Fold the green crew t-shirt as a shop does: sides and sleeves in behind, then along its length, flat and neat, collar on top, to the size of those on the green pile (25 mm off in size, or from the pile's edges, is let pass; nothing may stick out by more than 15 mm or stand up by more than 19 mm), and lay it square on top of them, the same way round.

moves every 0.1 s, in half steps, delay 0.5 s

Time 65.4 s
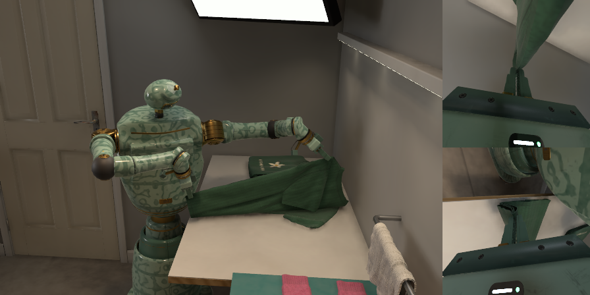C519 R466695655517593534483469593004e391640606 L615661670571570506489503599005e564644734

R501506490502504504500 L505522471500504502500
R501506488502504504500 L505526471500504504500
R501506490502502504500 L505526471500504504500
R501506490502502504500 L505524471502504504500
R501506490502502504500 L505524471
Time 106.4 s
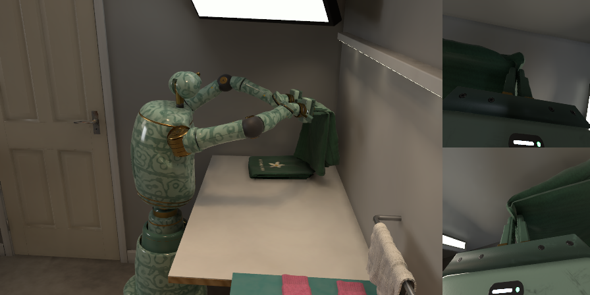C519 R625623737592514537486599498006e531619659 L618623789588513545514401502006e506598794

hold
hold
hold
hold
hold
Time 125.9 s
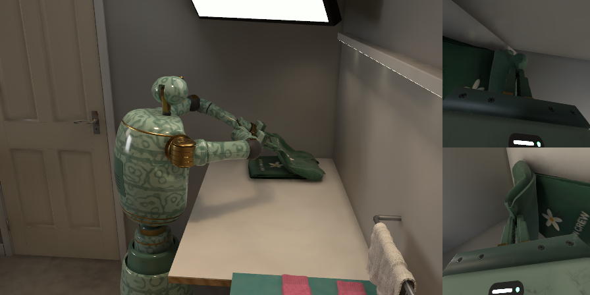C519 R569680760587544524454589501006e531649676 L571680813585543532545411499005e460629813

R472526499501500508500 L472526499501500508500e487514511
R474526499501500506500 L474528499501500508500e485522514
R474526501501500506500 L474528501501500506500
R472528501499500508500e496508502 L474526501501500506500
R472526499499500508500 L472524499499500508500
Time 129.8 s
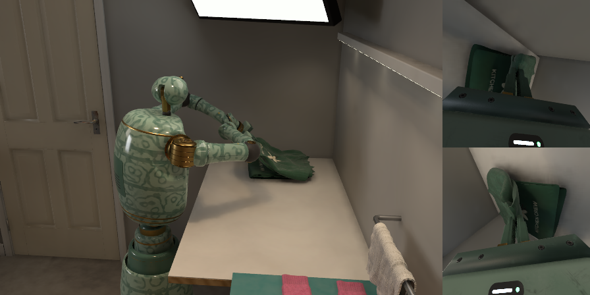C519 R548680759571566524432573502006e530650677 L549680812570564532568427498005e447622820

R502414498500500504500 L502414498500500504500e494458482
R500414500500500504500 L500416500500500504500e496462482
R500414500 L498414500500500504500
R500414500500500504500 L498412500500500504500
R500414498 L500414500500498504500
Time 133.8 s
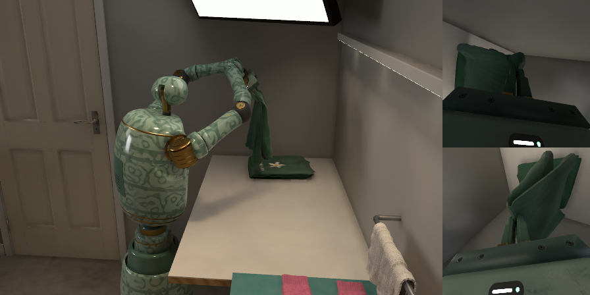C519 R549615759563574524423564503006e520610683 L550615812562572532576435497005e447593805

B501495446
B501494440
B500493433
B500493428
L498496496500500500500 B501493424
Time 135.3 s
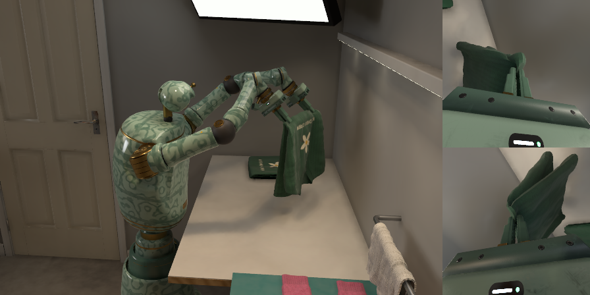C519 R567615648564574478443564551006e496610608 L602615688568572486557436449005e518593748

L498498502 B501493433
B500494439
B500495444
B501495452
B501496459
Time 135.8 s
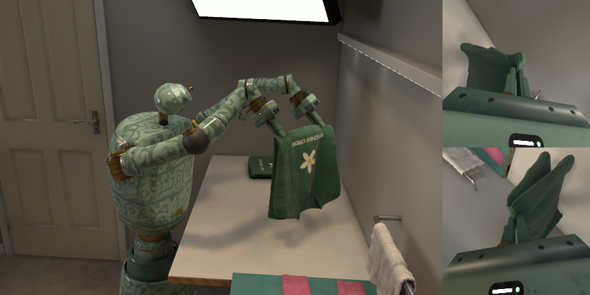C519 R551615603555574461460564565006e472610585 L596615631561572467540436435005e533593713

B501497466
B500498474
B500498483
B500499491
hold
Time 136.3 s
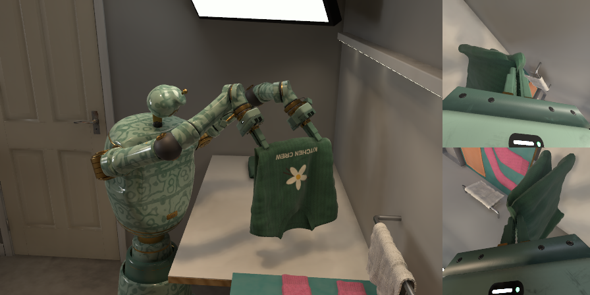C519 R533615576546574451473564572006e452610574 L583615595553572455527436428005e537593687

hold
hold
hold
hold
hold
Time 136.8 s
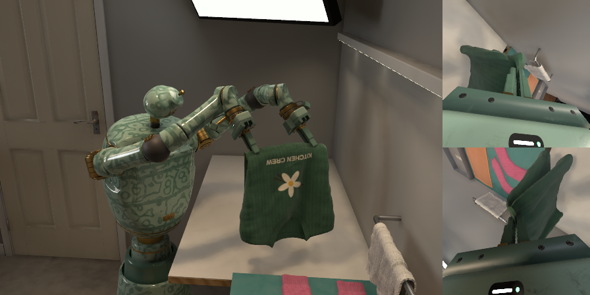C519 R527615569543574449477564573006e446610571 L578615585551572452523436427005e537593680

hold
hold
hold
hold
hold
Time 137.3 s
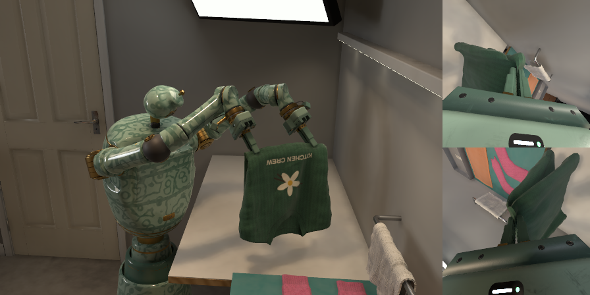C519 R527615569543574448477564573006e446610572 L578615585551572452523436427005e537593680

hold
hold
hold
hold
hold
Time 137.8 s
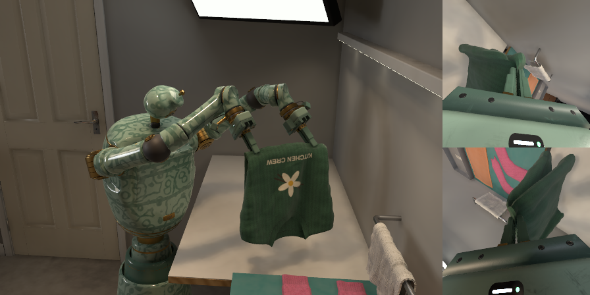C519 R527615569543574448477564573006e446610572 L578615585551572452523436427005e537593680

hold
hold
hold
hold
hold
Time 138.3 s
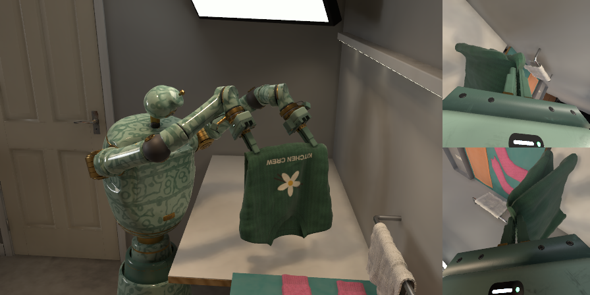C519 R527615569543574448477564573006e446610572 L578615585551572452523436427005e537593680

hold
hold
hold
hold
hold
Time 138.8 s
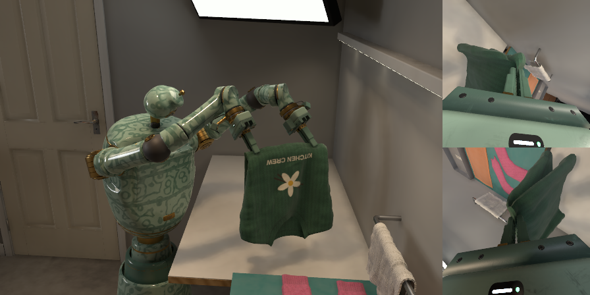C519 R527615569543574448477564573006e446610572 L578615585551572452523436427005e537593680

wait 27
R496500500 L498500498
R490506501502506500500 L491506489502506500500
R480514500504514500500 L484514475504514500500
R472522499504520502500 L476522462504520502500
R466528497504524502500 L469526455504524502500
R462530498506526501500 L467530451506526501500
R462530502508526501500 L469530455506526499500
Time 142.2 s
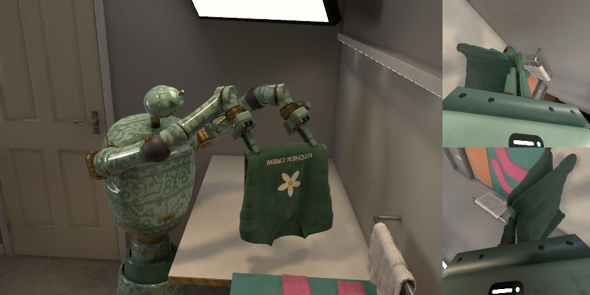C519 R527615569543574448478564573006e446610571 L578615585550572452522436427005e537594679

R471530513508520501500 L476532478506520499500
R483534530506512501500 L485534508506512501500
R490536545506506501500 L493536535506506501500e515506535
R495536553506502501500 L497538551506502501500e517502547
R497538555508500499500 L497538555506500499500
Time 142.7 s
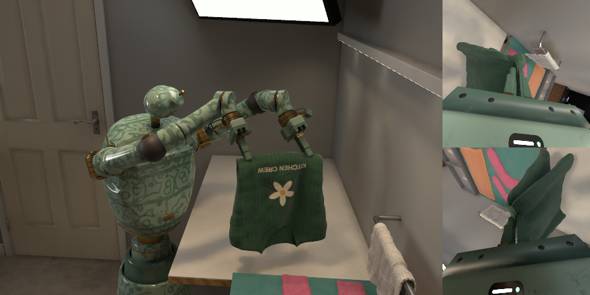C519 R519623569532577444492560579006e442607568 L571622574539575447508440420005e538599671

R497540555508500499500 L499540554508500499500
R497540553508500499500 L499540552508500501500
R497540553508500501500e515514511 L499540552508500501500
R497542553508500501500e517518510 L497540553510500501500
R499542550510500501500 L499542550510500501500
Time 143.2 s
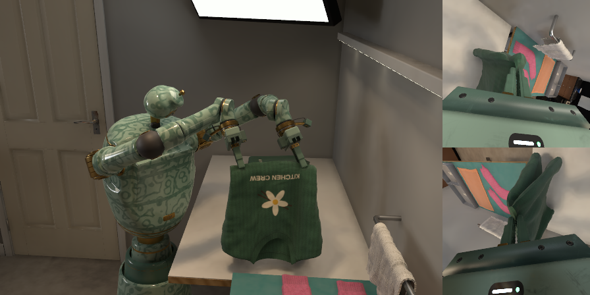C519 R516632578527580447499556583006e442606570 L568632579535578448501444417005e542601680

R499542550510500499500 L499542550510500499500
R497544551510500499500 L499544550510500499500
R497542551510500501500 L499542550510500501500
R499540548508500501500 L499540548508500501500
R498534540506500499500 L498534540506500501500
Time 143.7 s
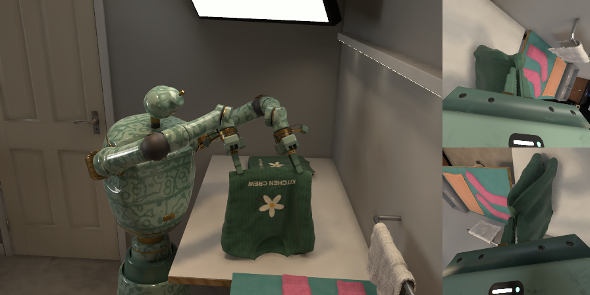C519 R515644592527584452499550587006e446610572 L568643593535582454501451413005e546604691

R497524530506500499500 L499524530506500499500e500502518
R497512514 L498512516
L496502504502500500500
hold
hold
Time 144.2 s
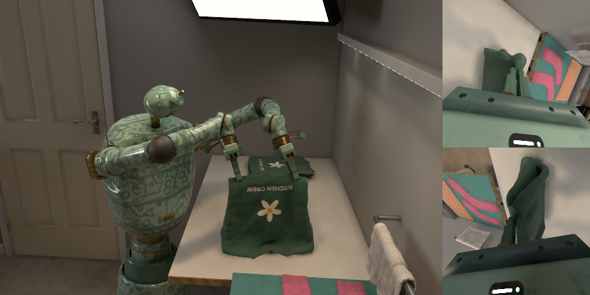C519 R515655605526587459499543590006e451614576 L568655606535585460501457410005e548609700

hold
hold
hold
hold
hold
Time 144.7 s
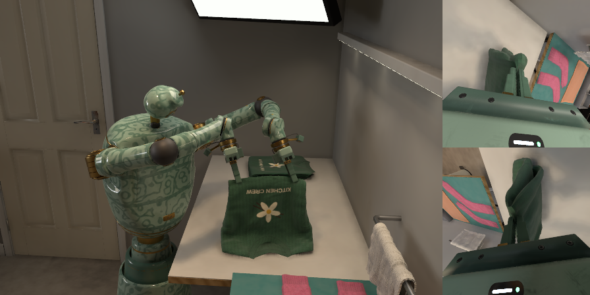C519 R515657607526588461499541591006e451615576 L568657608535586462502459409005e547608701

hold
hold
hold
hold
hold
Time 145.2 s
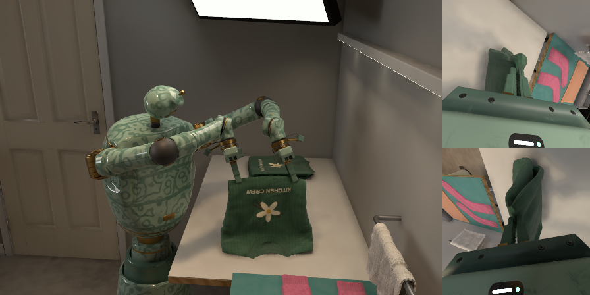C519 R515657607526588461499541591006e451615576 L568657608535586462502459409005e547608701

hold
R499484488498500500500 L501484488498500500500
R499466474496500500500e493490495 L499468474494500501500
R498452460492500499500 L498452460492500499500
R499444452490500499500 L499442452490500499500
R499440450488500499500 L499438450490500499500
R499438448488500499500 L499440448490500499500
R498442444490500499500 L500444444488500499500
R500448440490500501500 L500448438488500499500
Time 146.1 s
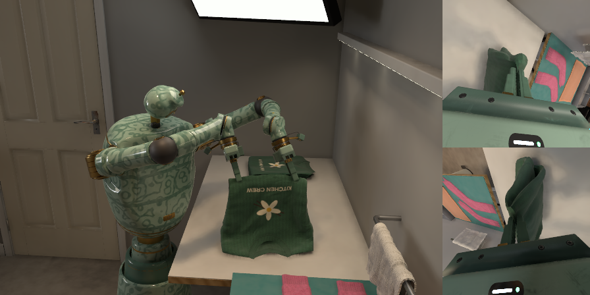C519 R515653604526588459498542591006e449613575 L568653605535585460502457410005e547606698

R500452436490500501500e488498485 L500452436490500499500
R500454436490500499500e486498483 L498454436490500499500
R500456436488502499500e487496487 L500454436488500497500
R500456436488502499500 L499456434488500497500
R499472430488500499500 L499472432488500499500
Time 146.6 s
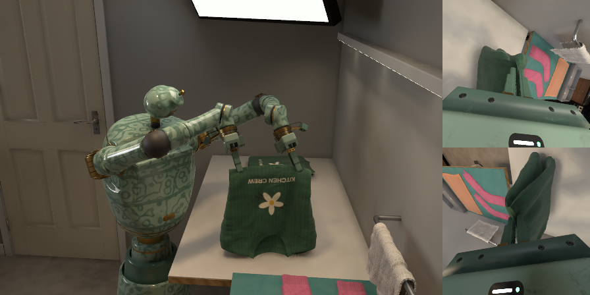C519 R515639591527584452498550586006e445607573 L568639592535581453502450414005e545602689

R501488424488500499500 L499488424488500499500e478504436
R500498422488500499500 L500498422488500499500
R501500426488500499500 L499500426488500499500
R499508452 L499508450
R498518482 L500516480
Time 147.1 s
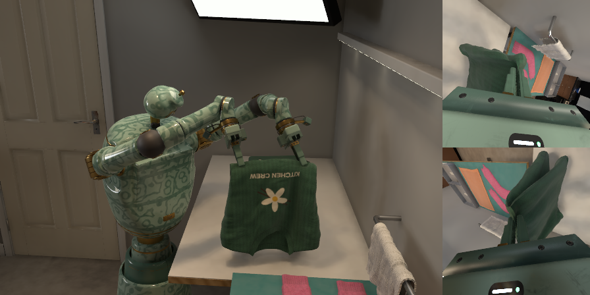C519 R516626572526578444499559581006e441606568 L568627573535576446502441419005e539601671

R498530522504500500500 L500528522504500498500
R499540552510500499500 L499540552508500499500
R499546566512500501500 L499546566512500501500
R496548565514500501500e511510507 L499548566514500501500e523498552
R496548561514500501500e513516505 L498548562514500501500e519498548
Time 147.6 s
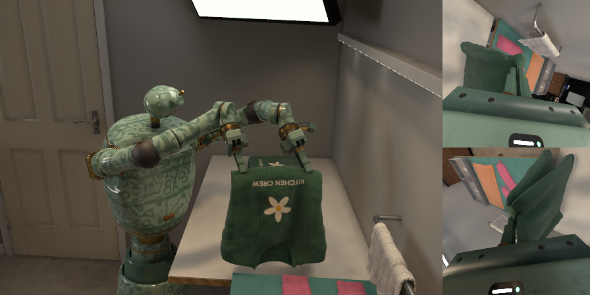C519 R516628555527573438498565576006e439613562 L569628555535572440502435424005e535604658

R498550560514500501500 L498552562514500501500e518502544
R498550562514500501500 L500552562514500501500e516504543
R498552562514500501500 L500550562514500501500
R496552561514500501500 L498550562514500503500
R498550559514500499500 L498552560514500501500
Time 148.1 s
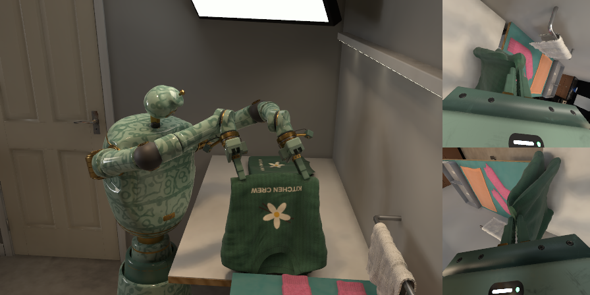C519 R516639568527579445499558582006e441615563 L568639569536576446501442419005e541604671

R498550560514500499500 L498552560516500500500
R498552560516500500500 L498552560516500500500
R498550559516500500500 L498550560516500500500
R498552560516500500500e517538510 L498552560516500500500
R498552560516500500500e519542514 L500550560516500500500
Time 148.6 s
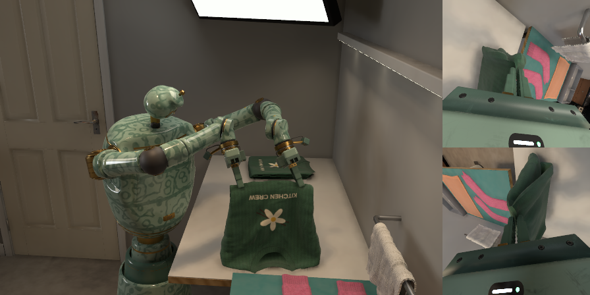C519 R515653584527585455499547588006e445620565 L568653585535582456502452412005e545606682

R498552559516500500500 L500550558516500500500
R498550559516500500500 L498552559516500500500
R496550559516500500500 L498552559518500500500
R497540549514500499500 L499540546514500501500e510526519
R497528534510498499500 L497528534510500501500
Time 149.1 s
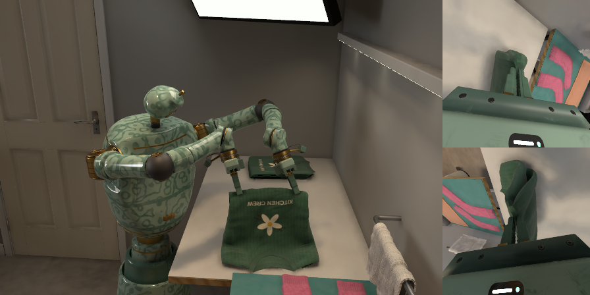C519 R515667600526591467499535594006e450628568 L568667601535588467501465406005e548610691

R498514518 L500514518
L499504506
hold
hold
hold
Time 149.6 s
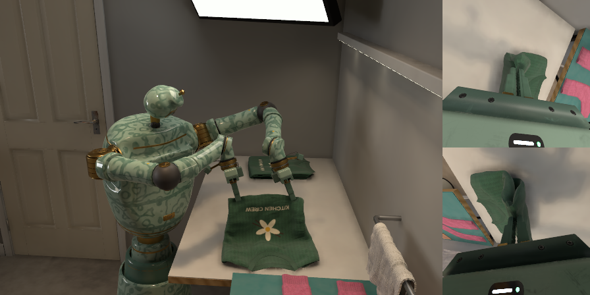C519 R515680614526594479499522598006e453637572 L568680615535592480501478403004e550615696

hold
L500498500
hold
L500498500
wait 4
R499510512504500500500 L499510512504500500500
R498524524508500501500 L498522524508500499500
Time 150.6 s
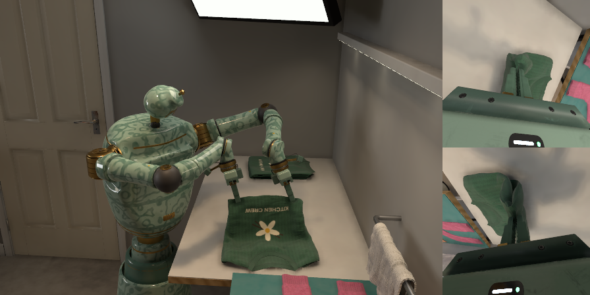C519 R515681615526594480498521598006e453637572 L568681616534592481501479402004e550615697

R498536538512500501500 L500536538512500501500
R498542544514500501500e507546513 L498544544516500500500e509528513
R497546549516500500500 L497546547516500500500e509534513
R499546548516500498500 L499546548516498500500e505522514
R497546547514500499500e501530508 L499546546514500499500e503522514
R496548545512500501500e502544518 L498548544512500499500e506536518
R499538534510500501500 L499538534508500501500e505532512
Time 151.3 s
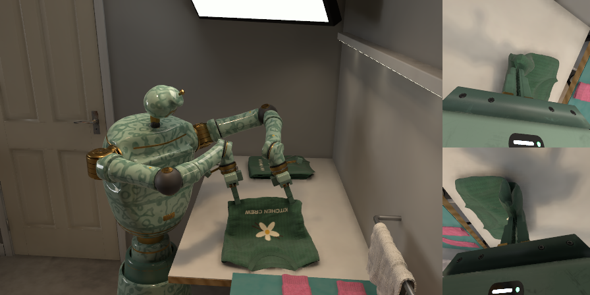C519 R515686619526595485498516599006e454641573 L568685620534593485501484401004e551617698

R499528526508500499500 L499528526506500501500
R497514514 L499514512504500500500
L498502504
hold
hold
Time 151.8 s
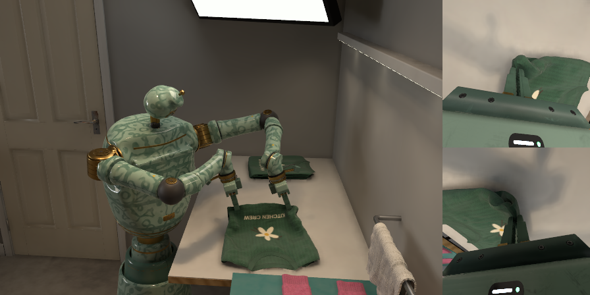C519 R515700633525597498498502600005e455656578 L567699633534594498502498400004e553626703

hold
hold
hold
hold
hold
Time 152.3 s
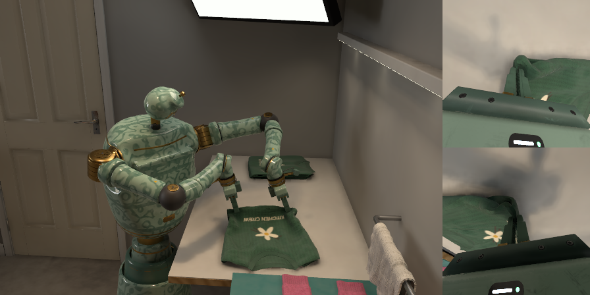C519 R514702635526597500498500600005e456658579 L567702636534594500502500400004e553627703

R498498500500500500540 L500498500500500500540
R498498500500500500540 L500498500500500500540
R500500500500500500530 L498498500500500500540
R500500500
hold
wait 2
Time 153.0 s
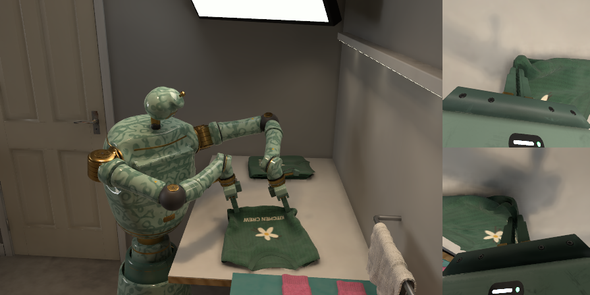C519 R514702635526597500498500600034e456658579 L567702636534594500502500400024e553627703

hold
R500494500 L500496502
R498484504 L500484504
R499474506 L499472506
R499470506 L499468506
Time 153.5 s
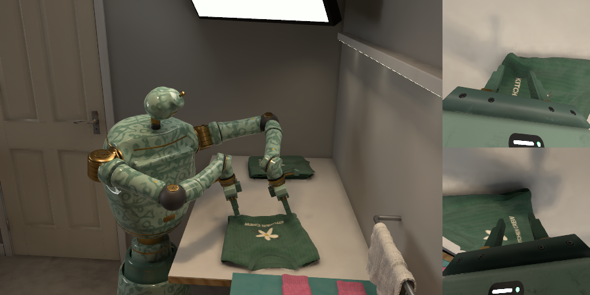C519 R514702635526597500498500600049e456658579 L567702636534594500502500400050e553627703

R498468504498500500500 L498468504
R500464500496500500500 L500464500496500500500
R500458496494500501500 L500460496494500501500
R500458496 L500458496
R498462484496500500500 L498462484496500498500
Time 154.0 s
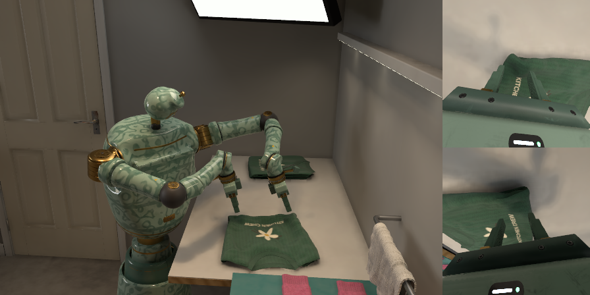C519 R514698636526597500498500600049e456655579 L567698637534594500501500400050e552626705

R500472456494500499500 L500470456494500499500
R501478434490500499500e483488468 L499478434490500501500
R501480424488500501500 L501480424488500501500
R499482432490500501500 L499482430490500499500
R499486446492500499500 L499486446492500499500
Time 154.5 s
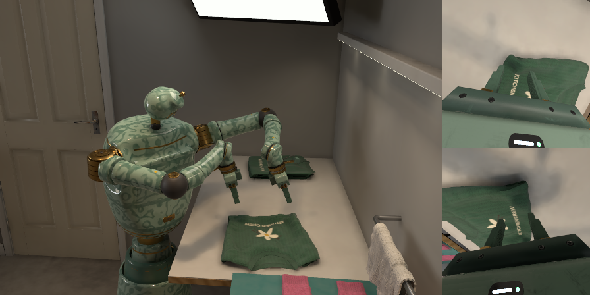C519 R514688634526597497498504600049e458646579 L567688635534594497501496400050e551623707

R500492464494500499500 L498490464494500499500
R500494484 L500494484
R500498496 L500498496498500500500
hold
hold
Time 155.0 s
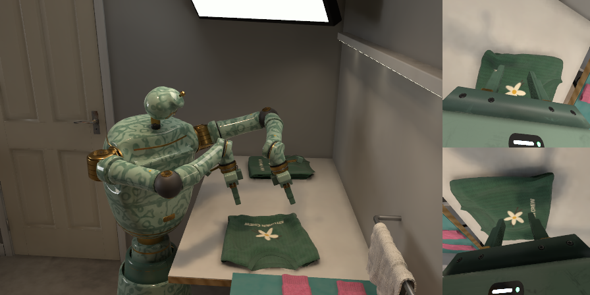C519 R515683617526596489498512599049e453642570 L568683618534593489502488401050e552620695

hold
hold
L498500502
hold
hold
hold
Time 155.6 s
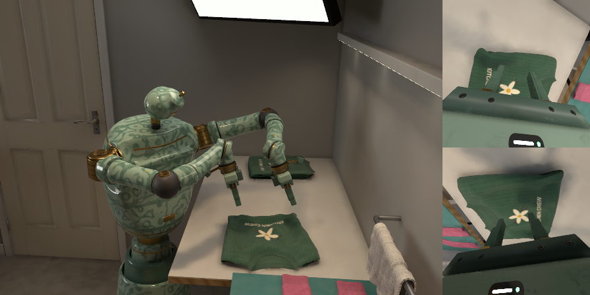C519 R515682615526596487498514599049e452642569 L568682616534593488502486401050e552620693

L500498502 B502497503
B505491509
B510483517
B515476524
B518471529
B521467534
B522464536
B523464537
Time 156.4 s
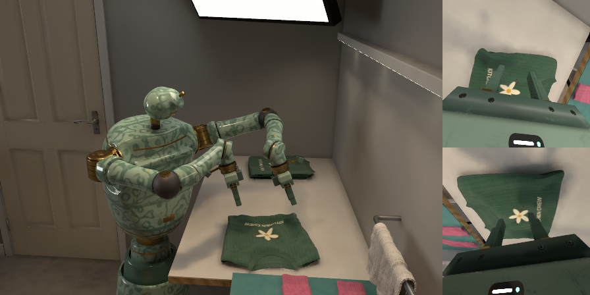C519 R515682614527596488496514599049e453642568 L568682616534593488504486401050e551620693

B522465536
B520467533
B517472528
B514478522
B510485516
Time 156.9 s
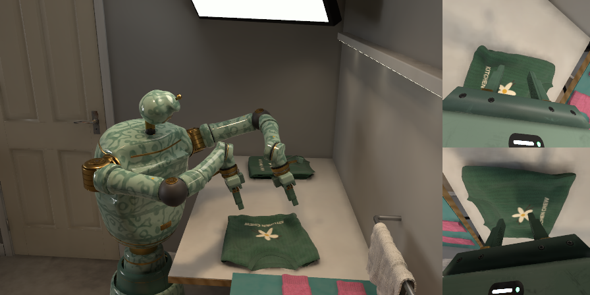C519 R516682606528596491483514598049e461642552 L569682615536593493516486402050e541620689

B505492508
hold
hold
hold
hold
